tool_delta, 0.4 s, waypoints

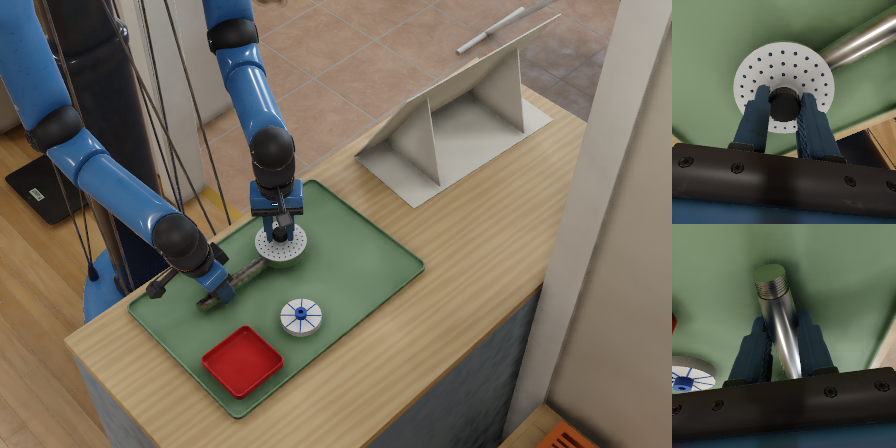R -227 1355 1009, 22 95 22, -69 0 72, 27. L -119 1311 1113, 0 100 0, -100 0 -3, 28. Base. Camera 1379, -1 76 65, 100 1 0

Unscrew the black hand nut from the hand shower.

R500500500500501500473 L499501500500500496512 B500500500
